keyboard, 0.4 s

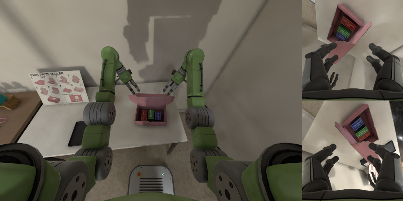R 130 507 492, -35 93 1, -56 -20 -80, 79, tips 18 -48 146, 18 48 147, -18 48 146, -18 -48 147. L -123 507 499, 34 94 -1, -50 20 84, 79, tips 18 47 147, 18 -47 147, -18 -47 147, -18 47 147. Base. Head 0 52. Camera 802, 0 79 61, 100 0 0

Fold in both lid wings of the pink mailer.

R> d1 x1 L> d1
